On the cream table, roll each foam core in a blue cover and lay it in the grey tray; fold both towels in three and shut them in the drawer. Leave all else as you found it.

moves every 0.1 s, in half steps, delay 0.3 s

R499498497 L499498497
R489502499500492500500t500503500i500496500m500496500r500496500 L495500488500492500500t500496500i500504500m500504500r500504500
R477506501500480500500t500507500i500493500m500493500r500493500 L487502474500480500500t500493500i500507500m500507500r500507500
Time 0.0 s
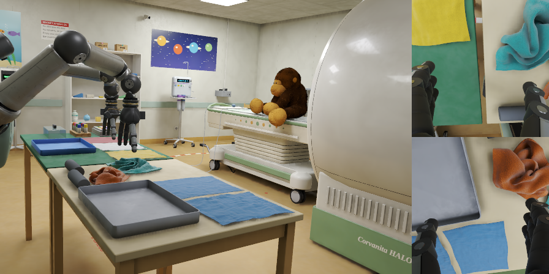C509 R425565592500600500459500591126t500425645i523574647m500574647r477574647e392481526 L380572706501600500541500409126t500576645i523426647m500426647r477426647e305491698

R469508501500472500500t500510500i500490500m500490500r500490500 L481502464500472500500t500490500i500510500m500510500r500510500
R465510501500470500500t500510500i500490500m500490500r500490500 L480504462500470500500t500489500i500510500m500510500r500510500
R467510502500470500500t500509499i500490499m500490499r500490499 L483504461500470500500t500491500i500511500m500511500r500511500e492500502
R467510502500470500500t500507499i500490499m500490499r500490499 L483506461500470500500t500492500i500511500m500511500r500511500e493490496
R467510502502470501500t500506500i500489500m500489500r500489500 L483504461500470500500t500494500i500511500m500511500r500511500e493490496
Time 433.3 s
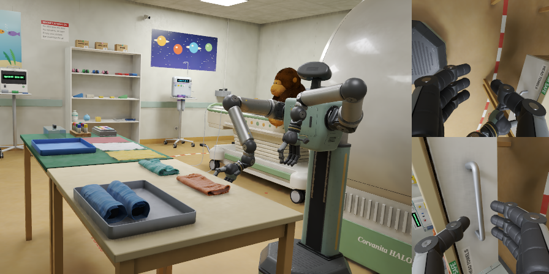C509 R514628698424545453539589524031t500475645i523524647m500523646r477524647e536528759 L596589671478597486418474449030t500525645i523477647m500476647r477477646e649500622

R477514485e497510505
R477512485e497512505
R486506492
hold
hold
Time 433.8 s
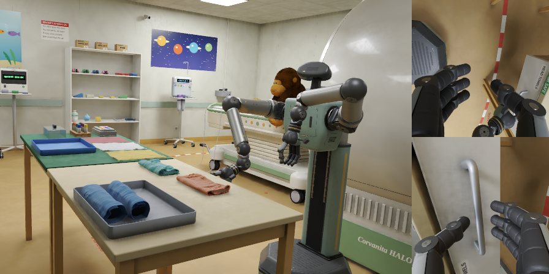C509 R507632693424545454539589524031t500475645i523524647m500523646r477524647e535530760 L596589671478597486418474449030t500525645i523477647m500476647r477477646e649500622

hold
R498502499t500501500i500498500m500499500r500497500e499506502
R495504497t500505500i500494500m500495500r500494500e498508503
R494504499e495510504
R496502500t500505500i500494499m500495500r500494499e496508507
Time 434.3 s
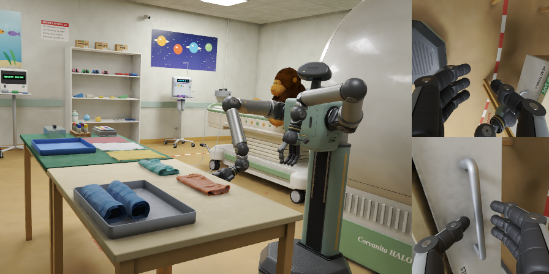C509 R506633692424545453539589524031t500475645i523524647m500523646r477524647e535530760 L596589671478597486418474449030t500525645i523477647m500476647r477477646e649501622

R498500499t500505500i500494499m500495500r500494499
Rt500505500i500495500m500495500r500494500
Rt500505500i500496500m500495500
Rt500505500i500496500m500495500r500495500
Rt500505500i500495500m500495500r500495500
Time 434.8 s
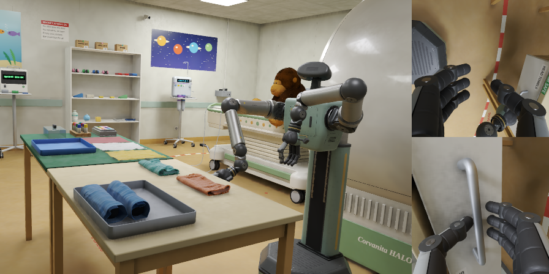C509 R504634692424545454539589524018t500481645i523516646m500517646r477515646e534532762 L596589671478597486418474449030t500525645i523477647m500476647r477477646e649500622

Rt500505500m500495500r500495500
Rt500505500i500495500m500495500r500495500
Rt500499500i500495500m500495500r500495500
Rt500499500i500495500m500495500
Rt500504498i500499499m500499499r500499499
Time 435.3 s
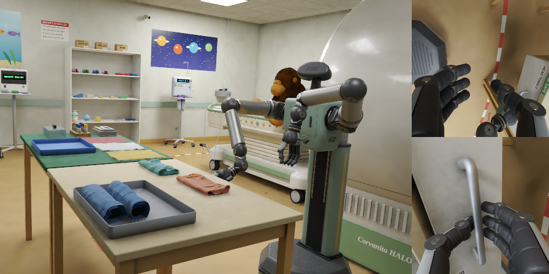C509 R504634692424545453539589524005t500487645i523510647m500510647r477508647e534532762 L596589671478597486418474449030t500525645i523477647m500476647r477477646e649500622

Rt500512496i500497498m500497498r500496498
Rt500520491i500493496m500493496r500491496
Rt500524487i500490495m500490495r500489494
R508500507t500521488r500491495
R513500510i500493497e493510512
R518500512e491514520
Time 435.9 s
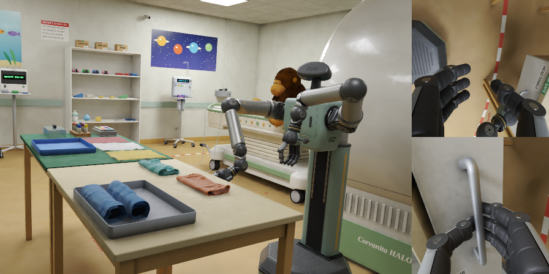C509 R504634691424545453539589523000t500491644i523504645m500505646r477503645e534532762 L596589671478597486418474449030t500525645i523477647m500476647r477477646e649500622

R523500515m500490495r500492496e492514518
R527500517t500521488e492512514
R530500519e495508509
R532500520
R536500522
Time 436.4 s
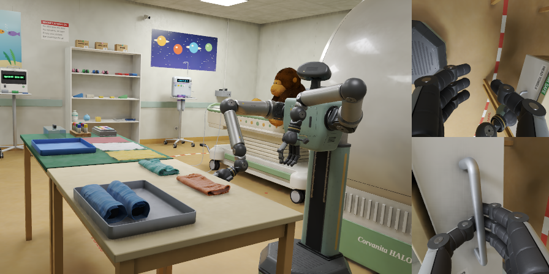C509 R504634692424545454539589523000t500492644i523502645m500505645r477502645e532534765 L596589670478597486418474449030t500525645i523477647m500476647r477477646e649500622

R540500527
R545500530
R547500531
R547500531
R547500531
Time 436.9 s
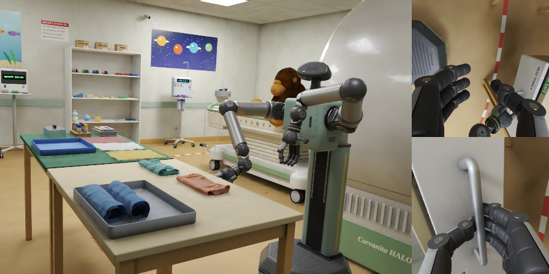C509 R511634695424545454539589523000t500492644i523502645m500505645r477502645e531536768 L596589671478597486418474449030t500525645i523477647m500476647r477477646e649500622

R547500531
R547500531
R547500531
R547500531
R547500531
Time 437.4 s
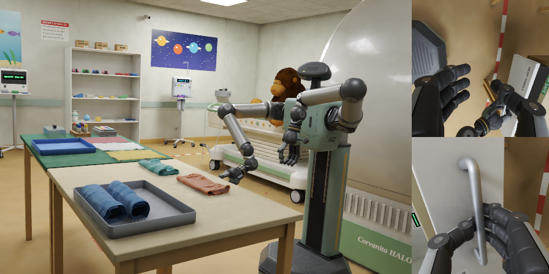C509 R520634701424545454539589523000t500492644i523502645m500505645r477502645e530542774 L596589671478597486418474449030t500525645i523477647m500476647r477477646e649500622

R547500531
R549500532e502544526
R547500531e504544525
R547500531e503536523
R547500531e504530518
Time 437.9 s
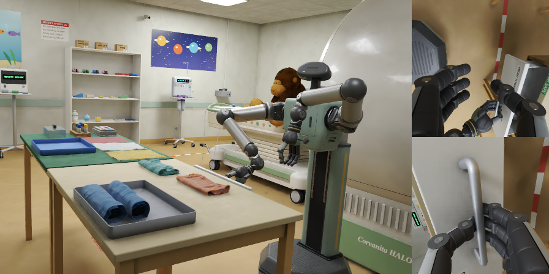C509 R530634707424545454539589523000t500492644i523502645m500505645r477502645e529550781 L596589671478597486418474449030t500525645i523477647m500476647r477477646e649500622

R547500531e506528515
R547500531e505526512
R545500530e506524510
R538500526e505520507
R530500521500500500500e504514505
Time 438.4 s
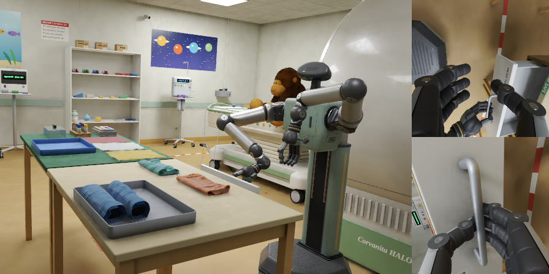C509 R539634713424545454539589523000t500492644i523502645m500505645r477502645e530560786 L596589671478597486418474449030t500525645i523477647m500476647r477477646e649500622

R522500514
Ri500493496
hold
hold
R518500512502498497500
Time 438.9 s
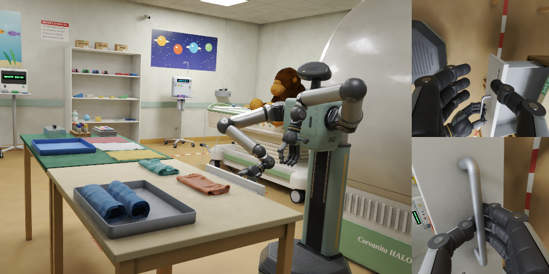C509 R546634717424545454539589523000t500492644i523502645m500505645r477501645e531564788 L596589671478597486418474449030t500525645i523477647m500476647r477477646e649501622

R526500519503498495500
R531500522504500493500
R531500522504500493500
R530500521505500496500
R530500521505498496500
R528500520504498493500
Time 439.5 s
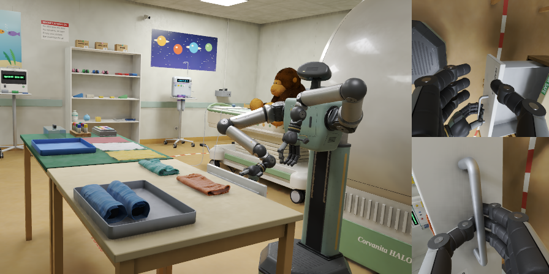C509 R549634719425548454541588525000t500492644i523502644m500505645r477501645e531566791 L596589671478597486418474449030t500525645i523477647m500476647r477477646e649500622

R530500521504500493500
R530500521504500493500
R530500521504500493500
R530500521504498493500
R530500521504498493500
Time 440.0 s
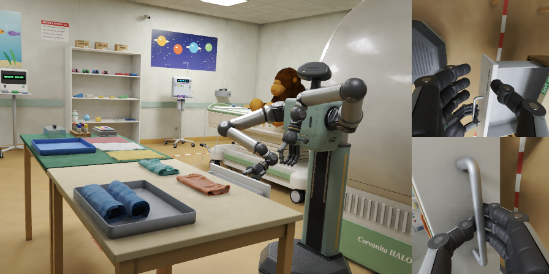C509 R554634722428554456546584528000t500492644i523502644m500505645r477501645e533570797 L596589671478597486418474449030t500525645i523477647m500476647r477477646e649500622

R530500521504500493500
R530500521504500493500
R530500521504498493500
R528500520503498495500r500493497
R522500514502500497500
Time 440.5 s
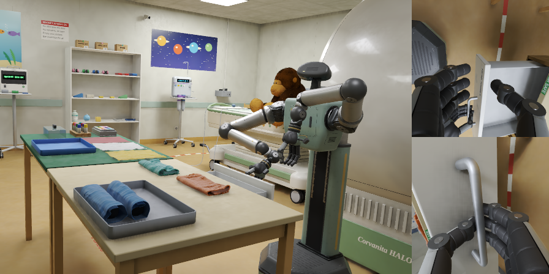C509 R559634725431559458551581531000t500492644i523502644m500505645r477501645e535574802 L596589671478597486418474449030t500525645i523477647m500476647r477477646e649501622

R515500511
hold
Rr500493496
R511500509
R516500511
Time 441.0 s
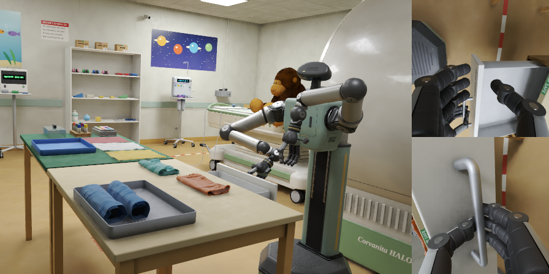C509 R563634727433563460554578532000t500492644i523502644m500505645r477501645e536576805 L596589671478597486418474449030t500525645i523477647m500476647r477477646e649501622

R523500515499498502500
R529500518498498503500i500494497
R529500518498500503500
R529500518e501506482
R529500518499500502500e501504482
R527500517496498503500e504510484
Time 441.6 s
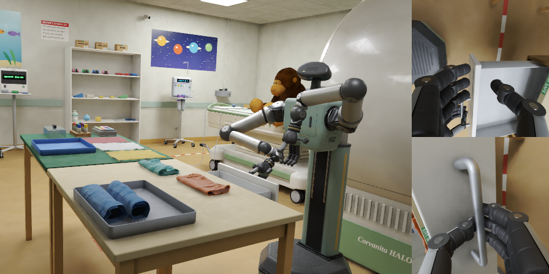C509 R565634729432561459552579532000t500492644i523502644m500505645r477501645e536577803 L596589671478597486418474449030t500525645i523477647m500476647r477477646e649501622

R529500518496498503500e507514488
R529500518499500502500e507514488
R527500517499500502500e507514488
hold
R516500509
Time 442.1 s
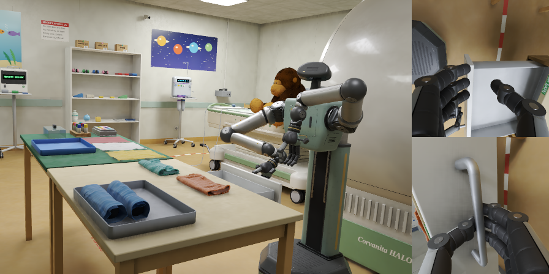C509 R569634731431558457550581530000t500492644i523501644m500505645r477501645e537579799 L596589671478597486418474449030t500525645i523477647m500476647r477477646e649501622

R512500507
hold
Rt500516492i500495498m500492497r500495498
R507500504t500506497i500498499m500497499r500498499
R503500502t500499500i500501500m500501500r500501500
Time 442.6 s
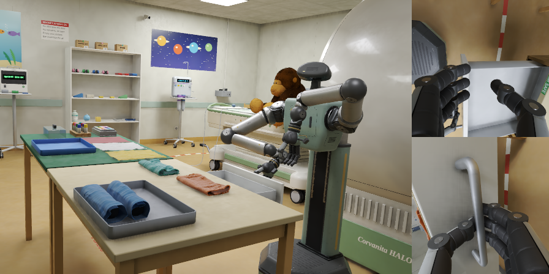C509 R572634733430557457549582530000t500492644i523501644m500505645r477501645e538580797 L596589671478597486418474449030t500525645i523477647m500476647r477477646e649501622

hold
R504496505i500501500m500501500r500501500
R506496506t500500499i500501500m500501500r500501500
R509494505t500498500i500503500m500503500r500503500
R509494505t500493500i500510500m500507500r500510500
R509494505t500488500i500516500m500511500r500512499
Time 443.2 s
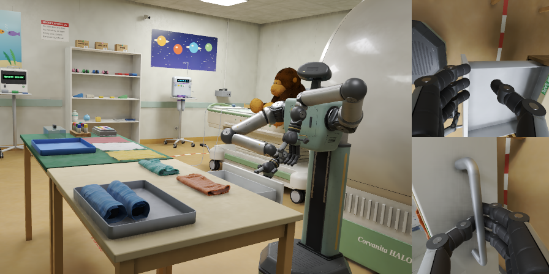C509 R572634733430558457549582530000t500490644i523503645m500507646r477503646e538580797 L596589671478597486418474449030t500525645i523477647m500476647r477477646e649501622

Rt500483500i500520500m500513501r500515499
Ri500516501m500513501r500518500
Rt500492500i500508501r500512501
Rt500498500r500506501
R501498503r500501501
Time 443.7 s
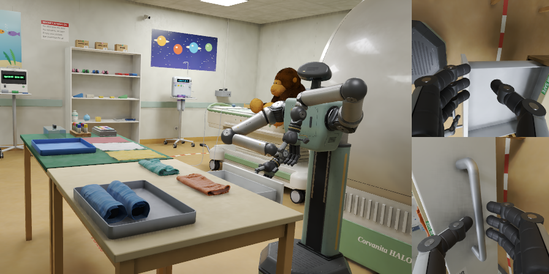C509 R573633734430558457549582530024t500477645i523521645m500519646r477517645e538581797 L596589671478597486418474449030t500525645i523477647m500476647r477477646e649501622

Rm500501500
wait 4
R501500498
hold
hold
R502498501
hold
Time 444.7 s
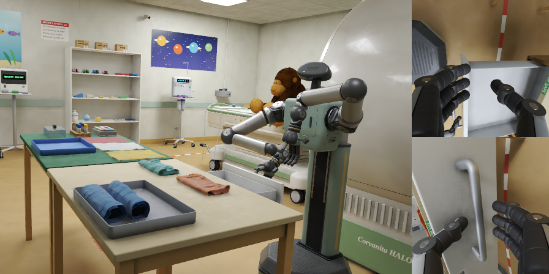C509 R573633734430558457549582530036t500472645i523526646m500526647r477526646e538581797 L596589671478597486418474449030t500525645i523477647m500476647r477477646e649501622

B499500500
B493500500
B484500500
B481500500
B488500500
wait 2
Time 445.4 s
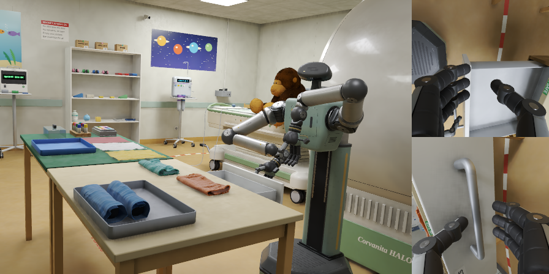C509 R575633735431558457550581530036t500472645i523526646m500526647r477526646e541581799 L598589672478597486418474449030t500525645i523477647m500476647r477477646e652501623

hold
hold
hold
hold
hold
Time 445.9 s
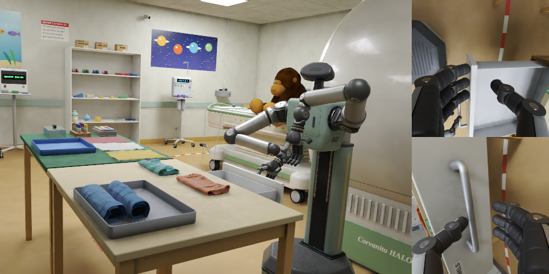C509 R578633736431558457550582530036t500472645i523526646m500526647r477526646e543581801 L601589674478597486418474449030t500525645i523477647m500476647r477477646e655501625

hold
hold
hold
R502492501e500492500 L502492501e500496500
R502480501e500480500 L502480501e500484500
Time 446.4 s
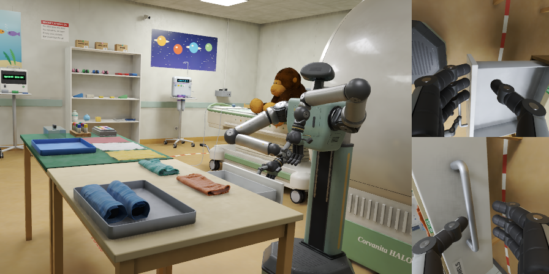C509 R578633737430558457549582530036t500472645i523526646m500526647r477526646e543581801 L601589674478597486418474449030t500525645i523477647m500476647r477477646e655501625

R502468501e500468500 L502468501e498470499
R502458501e499458502 L502456501e500460500
R502448501e499456506 L502448501e502454501
R502444501e499454506 L501446503e503454502
R501454503e498456503 L501452503e500458500
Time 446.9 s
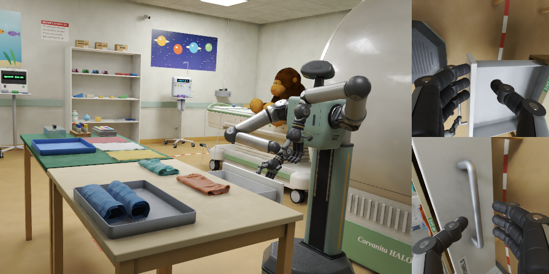C509 R578629737430558457549582530036t500472645i523526646m500526647r477526646e543577801 L601585674478597486418474449030t500525645i523477647m500476647r477477646e655497625

R500460500e499458502 L502458501e498460499
R500460500e500458500 L502460501e498460499
R502460501e498458499 L502460501e498462499
R502460501e498458499 L502460501e498462499
R502458501e500458500 L502458501e498462499
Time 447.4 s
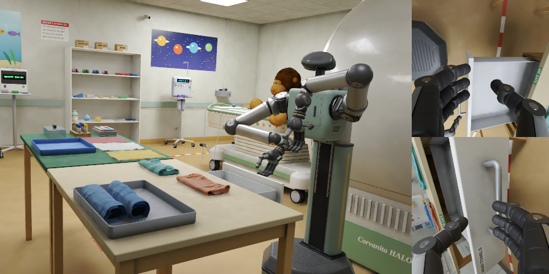C509 R578616737430558457549582530036t500472645i523526646m500526647r477526646e543566802 L601571674478597486418474449030t500525645i523477647m500476647r477477646e655484625

R502456501e499456502 L502456501e500458500
R502460501e500458500 L503460502e498462499
R502460501e498456499 L502460501e498462499
R502468501e500458496 L502468501e494464499
R502480501e500470496 L502480501e494476499
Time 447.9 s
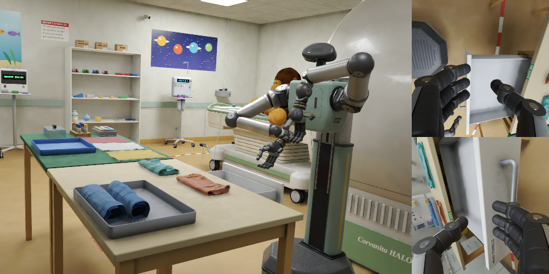C509 R578605737430558457549582530036t500472645i523526646m500526647r477526646e543554801 L601560674478597486418474449030t500525645i523477647m500476647r477477646e655473625

hold
hold
hold
L501496503
hold
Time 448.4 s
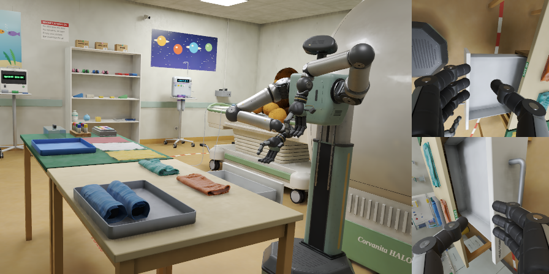C509 R578598737430558457549582530036t500472645i523526646m500526647r477526646e543546800 L601554674478597486418474449030t500525645i523477647m500476647r477477646e654466625

B502501500
B509503500
B521507499
B533511499
B542514498
B550516498
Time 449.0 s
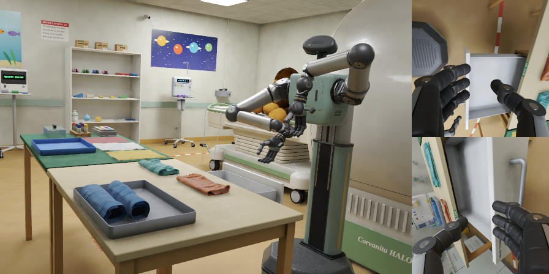C509 R578598736430558457549582530036t500472645i523526646m500526647r477526646e542546799 L601553673478596486418474449030t500525645i523477647m500476647r477477646e654466624

B552517498
B552517499
B546515498
B541513498
B531510499
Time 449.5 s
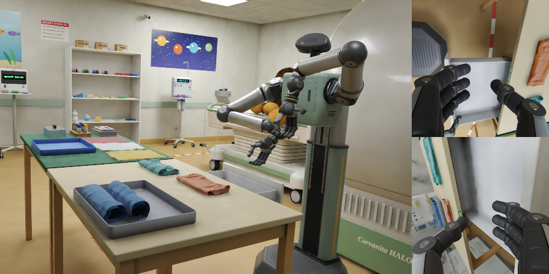C509 R561598717430558458550582530036t500472645i523526646m500526647r477526646e527546781 L584554654478597486418474450030t500525645i523477647m500476647r477477646e637466605

B519507500
B508503500
hold
hold
hold
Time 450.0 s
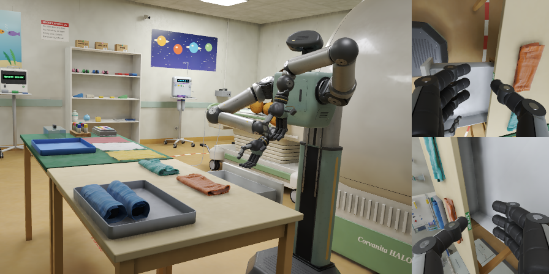C509 R548598701430558458550581530036t500472645i523526646m500526647r477526646e514546766 L570554638478597487417474450030t500525645i523477647m500476647r477477646e623465589

hold
R497500498
hold
hold
hold
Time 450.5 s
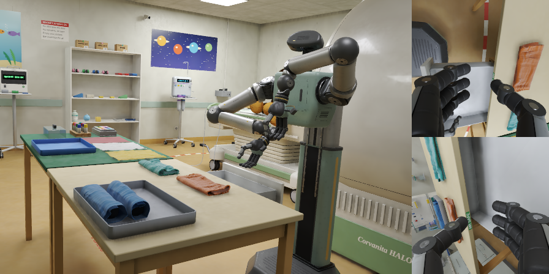C509 R548598702430558458550582529036t500472645i523526646m500526647r477526646e514546766 L570554639478597486417474450030t500525645i523477647m500476647r477477646e623466589

R478492486t500496500i500504500m500504499r500504500 L481508489501500498500t500504500i500496500m500497500r500496500e498494503
R454486468t500493500i500507500m500508499r500508500 L459520475502500497500t500507500i500493500m500493500r500493500e495486509
R445486463t500490500i500510500m500511500r500511500 L451524468502500497500t500510500i500490500m500490500r500490500e491490509
R445486463500498500500t500488500i500511500m500512500r500511500 L450522470502500497500t500512500i500489500m500489500r500489500e484504505
R448484462t500487500i500512500m500512500r500512500 L454522472t500512500i500488500m500488500r500488500e478516502
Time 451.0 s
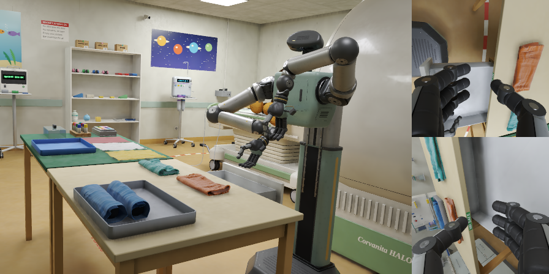C509 R546597700430558458550582529037t500472645i523527646m500526647r477527646e513545767 L568555638478597487417475450031t500525645i523476647m500476647r477476646e623465590

R449482460t500487500i500512500m500512500r500512500 L457522471501498498500t500513500i500488500m500488500r500488500e478520499
R449484460t500487500i500512500m500512500r500512500 L457522471504500497500t500513500i500488500m500488500r500488500e479520500
R446484461t500487500i500512500m500512500r500512500 L457524471504500497500t500513500i500488500m500488500r500488500
R444484460501500498500t500487500i500512500m500512500r500512500 L456524473502500497500t500513500i500488500m500488500r500488500
R445482458502500497500t500488500i500512500m500511500r500512500 L457522474502500497500t500513500i500488500m500488500r500488500
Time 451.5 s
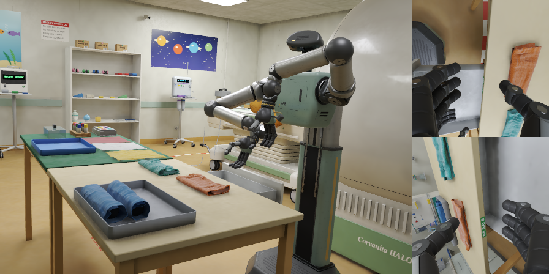C509 R531594690430558458550582530069t500456645i523542646m500543646r477543647e510538772 L555561629482598488417478449062t500540645i523460647m500460647r477461647e618466591

R444482457t500489500i500512500m500511500r500511500 L457522474t500513500i500489500m500488500r500488500
R445482458501498498500t500487500i500511500m500511500r500511500 L459524475501500498500t500511500i500489500m500489500r500489500
R452484459501498498500t500488500i500508500m500511500r500509500 L463524477502500497500t500513500i500489500m500489500r500489500
R455488461502500497500t500491501i500509500m500510500r500510500 L463522477502500497500t500511500i500490500m500491500r500489500
R463490463504500493500 L468520480502500497500t500509500i500492500m500492500r500493500
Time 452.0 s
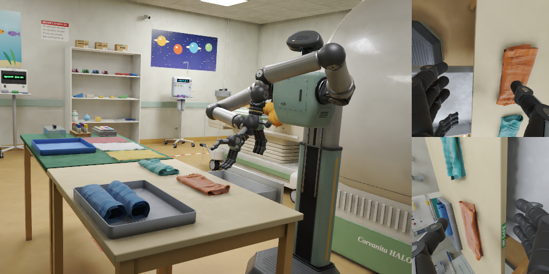C509 R515590678431560458551580531103t500439645i523561647m500560647r477561647e514543779 L542568622485598491416483448098t500558645i523442647m500442647r477442647e612472592

R472496468507500488500t500495500i500504500 L471518482i500494499m500494499r500495499
R475496470509500484500t500497499 L475518484501500498500t500504500r500497500
R477498471513500480500 L476520482502500497500
R480500470515502477500e596560389 L475520484m500499500
R484502468515502477500e567528384 L473520483501500498500
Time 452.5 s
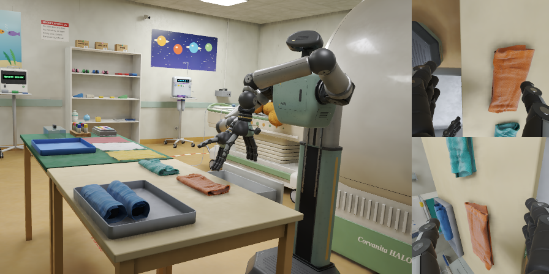C509 R504587667436565460556576534126t500426646i523574647m500574647r477575647e532568777 L532574616489599493415487448126t500573645i523427647m500427647r477428647e604476594

R486498467515500477500e541504385 L474520485502500497500
R487496465515500477500 L476518486502500497500
R487496465514500476500 L477518487502500497500
R487496465514500476500 L477518487502500497500
R488498464515500477500 L477518487502500497500
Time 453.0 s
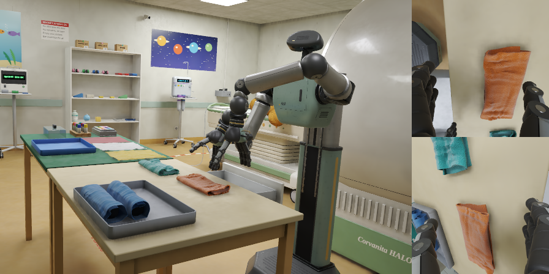C509 R498588659451582470570557543126t500424645i523574647m500574647r477574647e557583748 L525580611492600495415491448126t500575645i523426646m500426646r477426647e597481598

R488502464515500477500 L479520488502500497500
R486506467515500477500 L479518488503500495500
R487508465514500476500 L478518490503500495500
R487510465514500476500 L478518490503500495500
R489512466515498477500 L481520489503500495500
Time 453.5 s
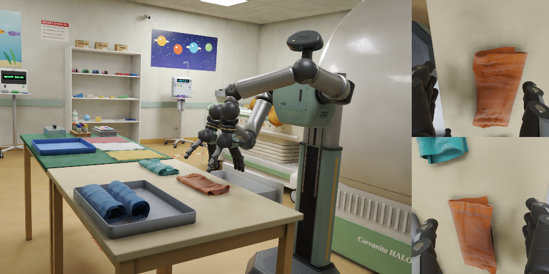C509 R493588649472595483581532549126t500424645i523574647m500574647r477574647e556574724 L518586607496600497415495448126t500575645i523426646m500426646r477426647e590486602

R490514465515498477500 L482520488503498495500
R491516463514500476500 L484520489502498497500
R495512476509500484500 L487512495501500498500
hold
L503496504
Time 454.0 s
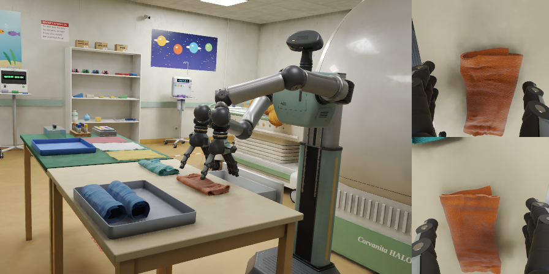C509 R490592639496600498585505552126t500424645i523574647m500574647r477574647e547557709 L512592603502600501415502448126t500575645i523426646m500426646r477426647e581493611

hold
hold
hold
hold
R502498505
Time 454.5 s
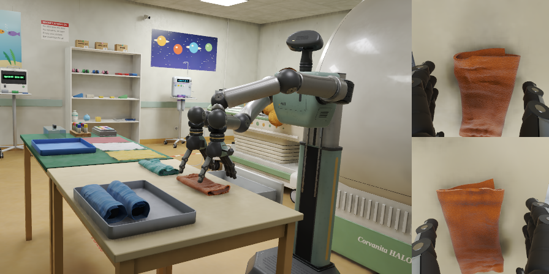C509 R489593636503600502585497552126t500424645i523574647m500574647r477574647e544549705 L510593602503600501415503448126t500575645i523426646m500426646r477426647e579496614

hold
hold
hold
R495508497 L500506500
R490514494 L497514501
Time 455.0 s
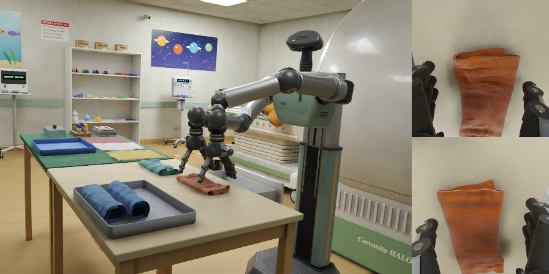C509 R489593637502600502585497552126t500424645i523574647m500574647r477574647e544550705 L510594602503600501415503448126t500575645i523426646m500426646r477426647e579496614

R489518496 L497520501
R492518498 L499520502
R497518501 L501518503e491536516
R501518503 L503518502e491534511
R502522501 L506520501
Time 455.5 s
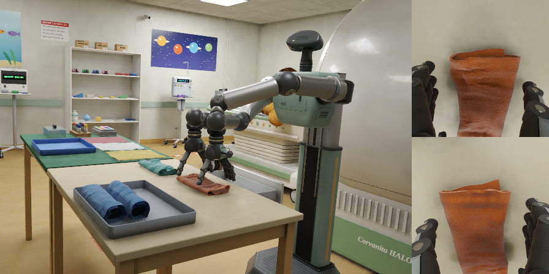C509 R486597635503600502585497552126t500424645i523574647m500574647r477574647e542547704 L509596602503600501415503448126t500575645i523426646m500426646r477426647e577498616

R503522502 L503520502
R503520504 L503520504
R503522504 L503518504
R503512504 L503510502
L505502503
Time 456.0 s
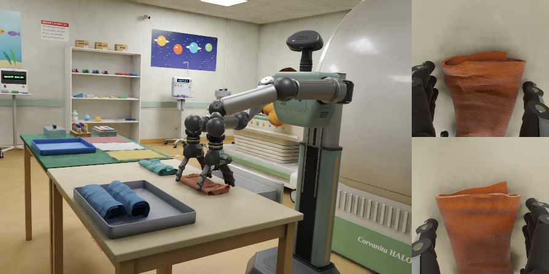C509 R486603635502600502585497552126t500424645i523574647m500574647r477574647e541546705 L509602602503600501415503448126t500575645i523426646m500426646r477426647e576504617

R503502504501500498500
Lt500500499
R503502504
hold
hold
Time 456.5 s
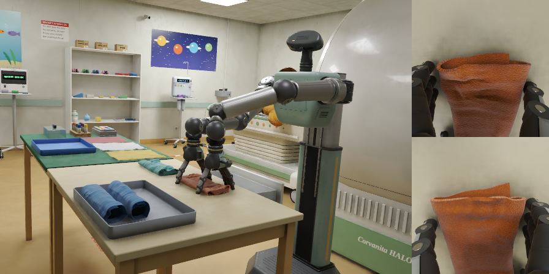C509 R486605635502600501585498552126t500424644i523574647m500574647r477574647e541547705 L509605602503600501415503448126t500576645i523426646m500426646r477426647e576506618

Rt500501501
hold
Lt500500501
hold
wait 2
R506500506 L505498503
